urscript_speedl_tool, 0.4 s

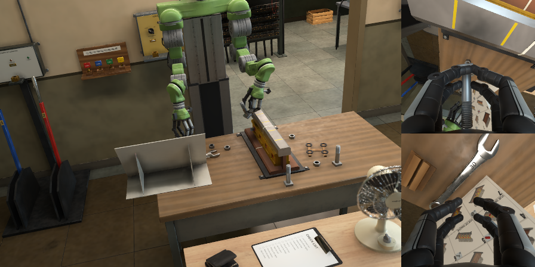R -196 940 1689, 5 97 -25, 82 -18 -55, 19, tips 18 -18 147, 18 18 147, -18 18 146, -18 -18 146. L 156 888 1799, -39 92 -1, 40 15 -91, 0, tips 18 10 142, 18 0 138, -18 -17 144, -18 11 144. Base. Camera 1099, -6 48 87, 99 12 0

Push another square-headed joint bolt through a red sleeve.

speedl(in_tool([0.000, 0.000, 0.000, 0.00, 0.00, 0.00]), a=5) # right
rq_move(216) # right
set_thumb([0.000, 0.000, 0.000]) # right
set_index([0.000, 0.000, 0.000]) # right
set_middle([0.000, 0.000, 0.000]) # right
set_ring([0.000, 0.000, 0.000]) # right
speedl(in_tool([0.220, 0.055, -0.108, -0.51, 0.67, -0.23]), a=5) # left
rq_move(255) # left
set_thumb([0.000, 0.000, 0.000]) # left
set_index([0.000, 0.000, 0.000]) # left
set_middle([0.000, -0.003, 0.000]) # left
set_ring([0.000, 0.002, 0.000]) # left
set_base([0.000, 0.000, 0.000])
